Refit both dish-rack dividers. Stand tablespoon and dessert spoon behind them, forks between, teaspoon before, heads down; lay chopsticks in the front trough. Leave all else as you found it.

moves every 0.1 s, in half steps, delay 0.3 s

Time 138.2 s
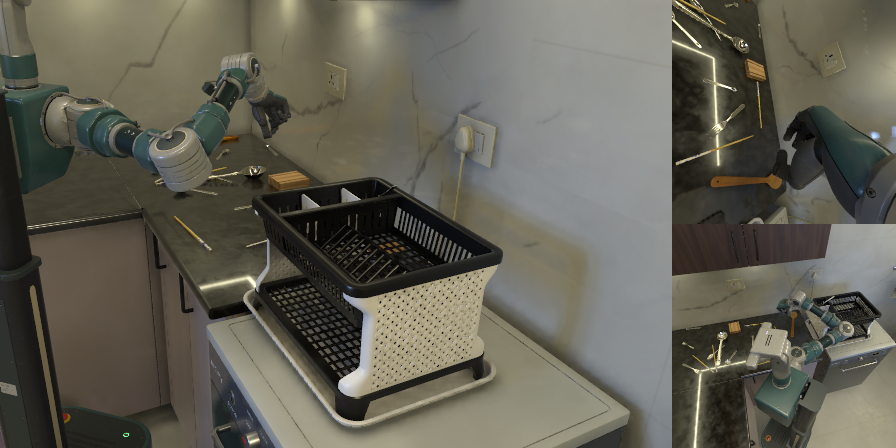C524 R466616642529596499516496599007t518532606i518563607m506544574r490540566l479539560e432599543

R419538587501468511500
R419540587501470511500
R417544584500472510500
R417546584500474510500
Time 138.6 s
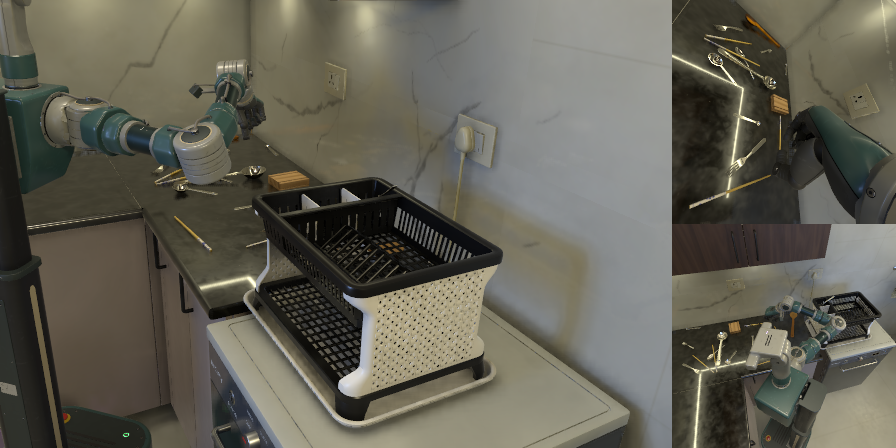C524 R448624661519598507491495599007t518532606i518563607m506544574r490540566l479539560e440599553

R419548585500474508500
R422548584500476508500
R420552581498480508500
R420552581499482506500
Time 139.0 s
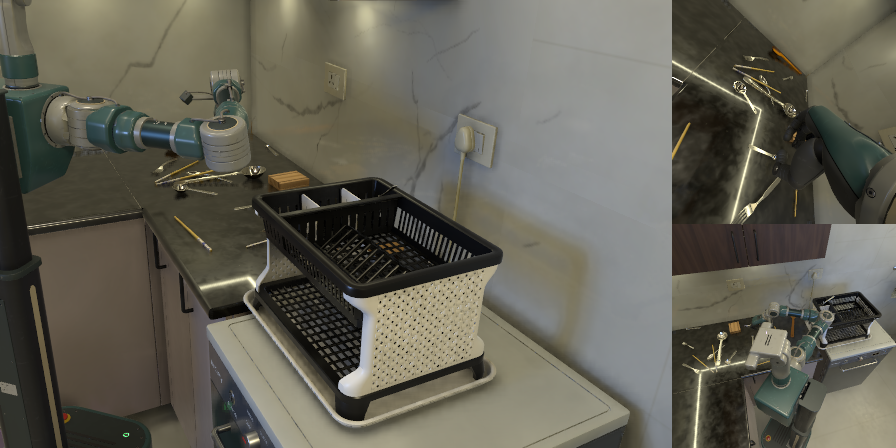C524 R430634679510599509471494596007t518532606i518563607m506544574r490540566l479539560e449599570

R422554582500482506500
R422556580500482506500e501520605
R423560578499486504500e495518604
R423560578499488504500
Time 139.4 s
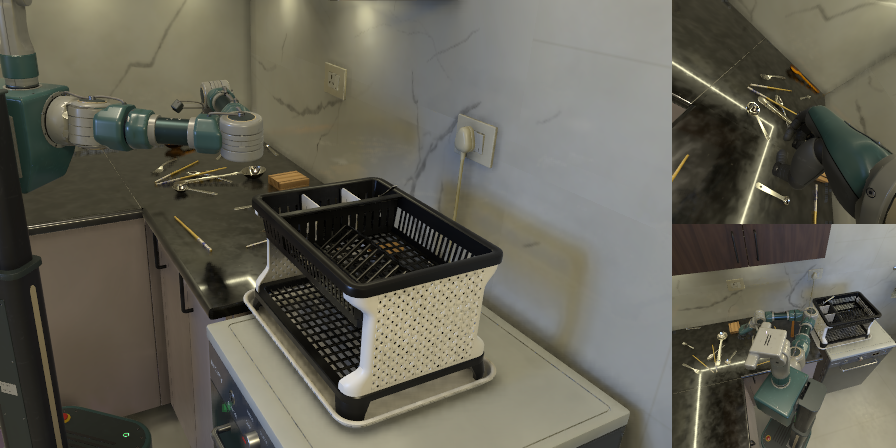C524 R413645697504600508457494590007t518532606i518563607m506544574r490540566l479539560e454601593

R425562578501488504500
R425564576501488502500
R428566575500490502500
R428566575500492502500
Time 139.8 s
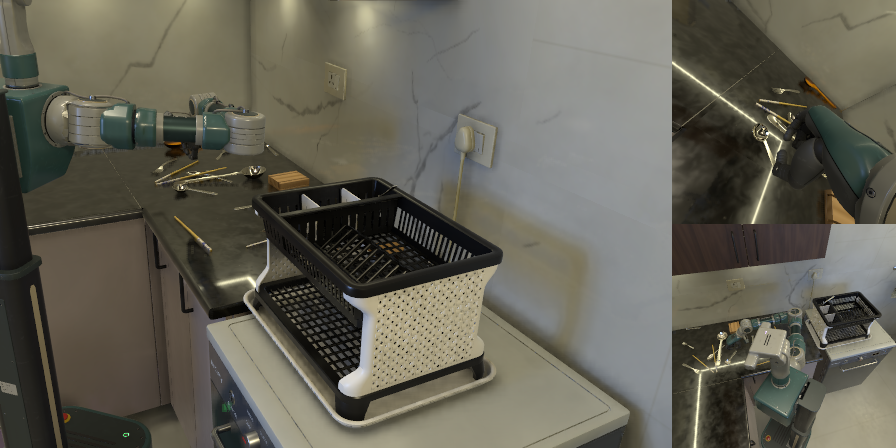C524 R397658714499600507447494585007t518532606i518563607m506544574r490540566l479539560e452606617

R428568575e450536586
R431570571502496500500e442536584
R442558560502496500500
R456544545
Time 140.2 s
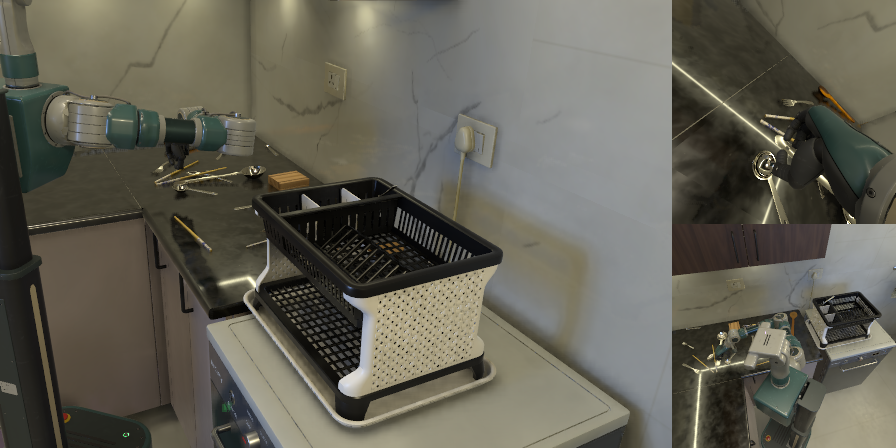C524 R381673731496600506441493581007t518532606i518563607m506544574r490540566l479539560e444615638

R475524525502500500500
R492508508
R500500500500500500500
hold
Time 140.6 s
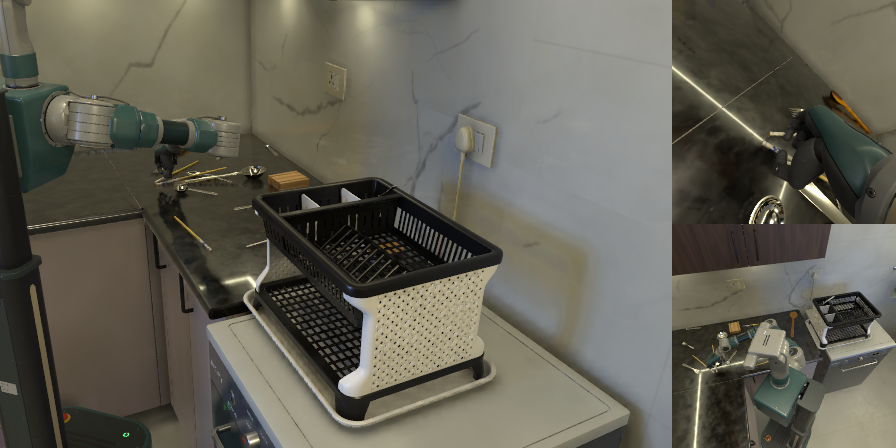C524 R369685742496600506440493579007t518532606i518563607m506544574r490540566l479539560e432621653

R496498499
R496498499
hold
hold
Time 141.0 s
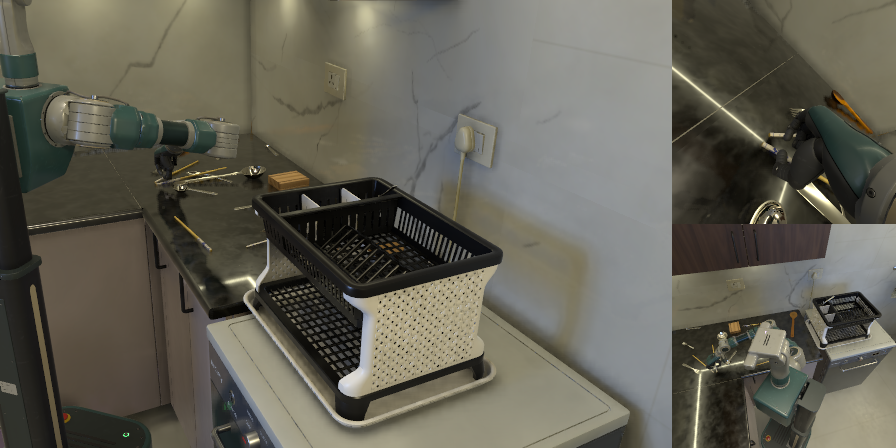C524 R369685743495600506440493579007t518532606i518563607m506544574r490540566l479539560e431622654

hold
hold
R499498496
hold
hold
R497500497
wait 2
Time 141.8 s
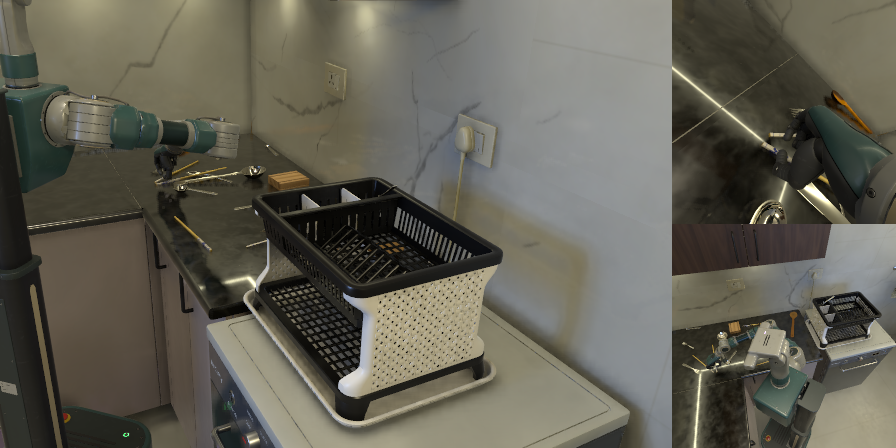C524 R369685743496600506440493579007t518532606i518563607m506544574r490540566l479539560e431622654

R499502498
R499506498
R500508498
R499510498
R499510496
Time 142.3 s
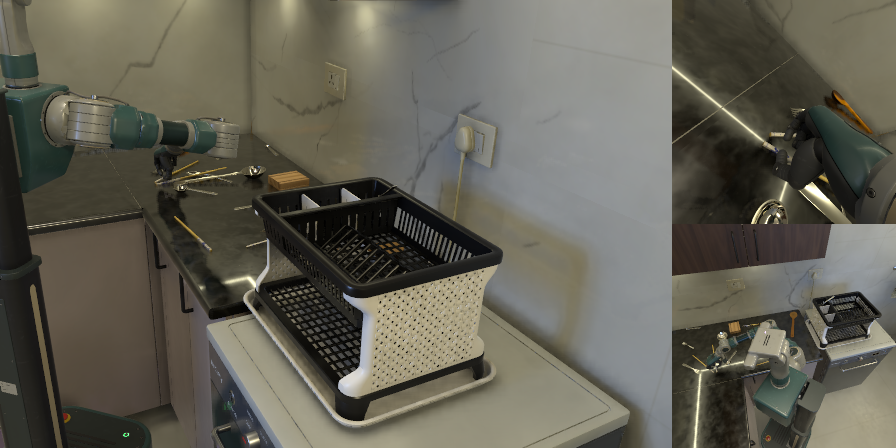C524 R369686742496600506440493579007t518532606i518563607m506544574r490540566l479539560e431622654

R499510496
R501508496
R499510498
R499510498
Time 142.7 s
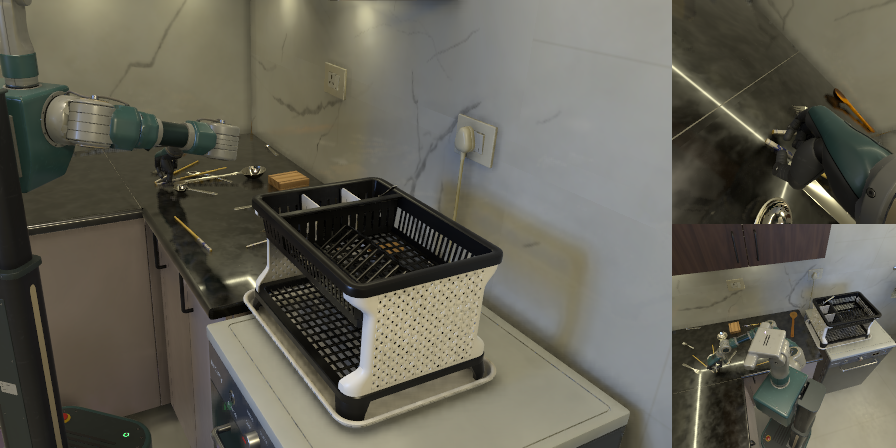C524 R370688742496600506440493579007t518532606i518563607m506544574r490540566l479539560e431624654

R497510497
R499508498
R498510500
R498510500
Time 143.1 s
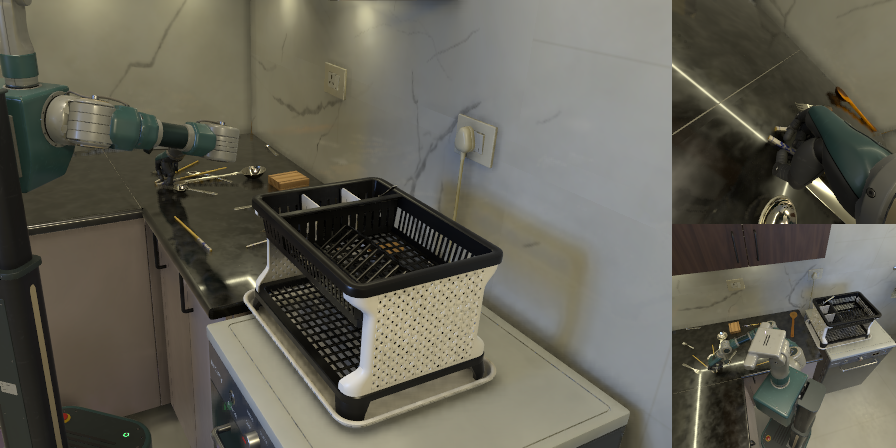C524 R370690742496600506440493579007t518532606i518563607m506544574r490540566l479539560e431625653

R496510499
R499498498
R499498498i500500501
hold
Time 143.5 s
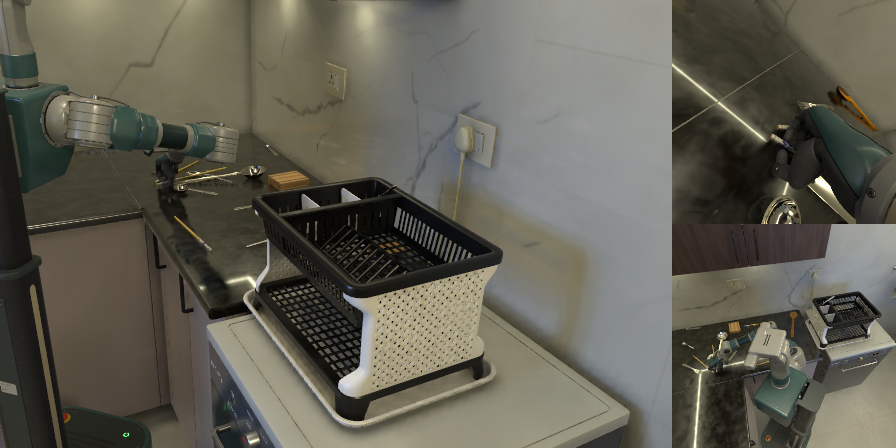C524 R370692742495600506440492579007t518532606i518563607m506544574r490540566l479539560e430626653

hold
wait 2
R496498499500502500500t500505500i500495500
hold
Ri501495500
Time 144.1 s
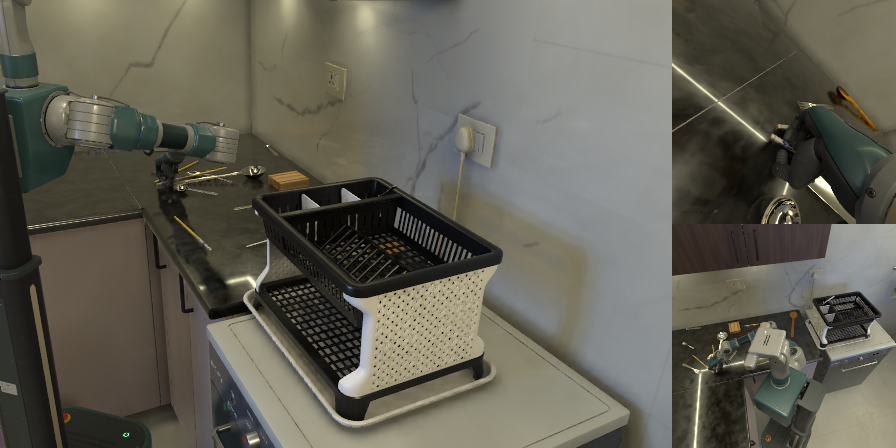C524 R370692742496600506440493579007t518532606i518563608m506544574r490540566l479539560e430626653

R499500498500500498500i501494500
hold
Rt500497500i500499499
Rt500500499i500498498m500500499r500500499l500500499
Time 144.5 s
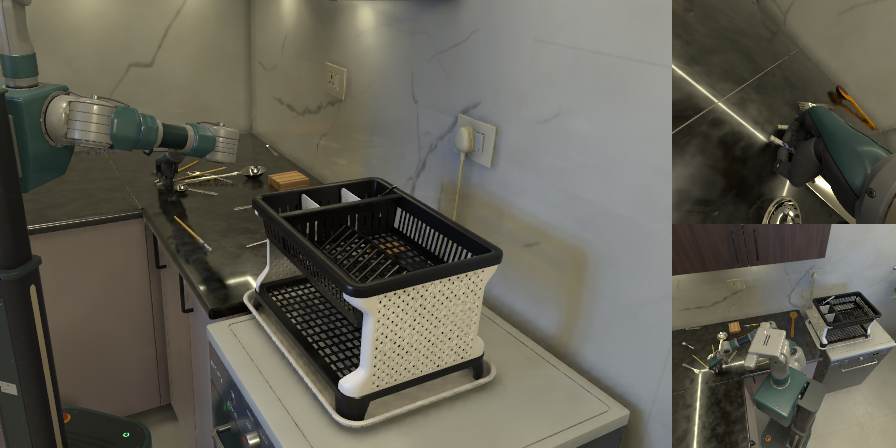C524 R370692742495600506440493580000t518536606i518558608m506544574r490540566l479539560e430626653

Rt500503497i500497497m500500497r500500497l500500497
hold
Rt501504498i501496498m500500497r500500497l501500497
Ri501496499m500500497r500500497l501501498
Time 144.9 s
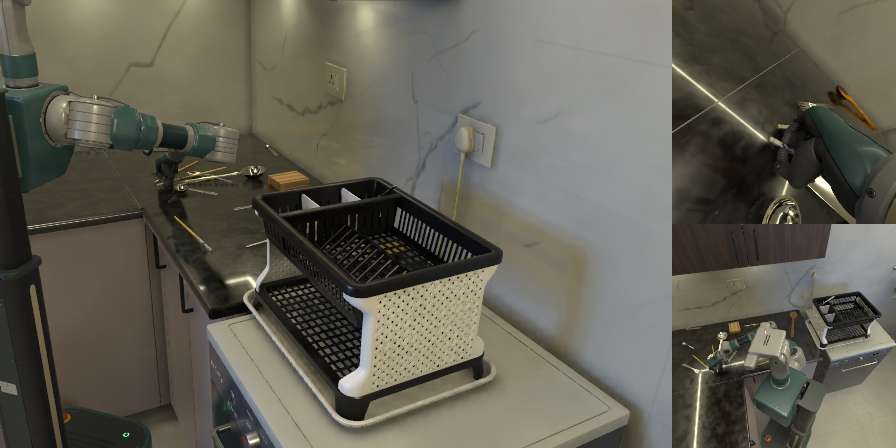C524 R370692742496600506440493580000t518535606i519555608m506544574r490540566l479539560e430626653

Rm500500497r500500497l501501498
Rt500504499m500500497r500500497l500500498
R495498497i500496498m500500497r500500497l500500498
R481494487
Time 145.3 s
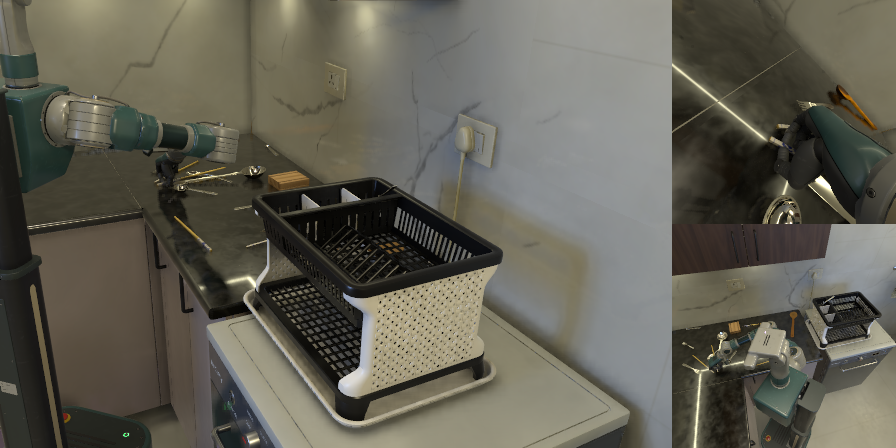C524 R370692742496600506440493580000t518536605i519554607m506544570r490540562l479540556e431626653

R463490474m500500497r500501498l500500498
R450492463
R443496457
R439500456m500501498r499501499l500501499
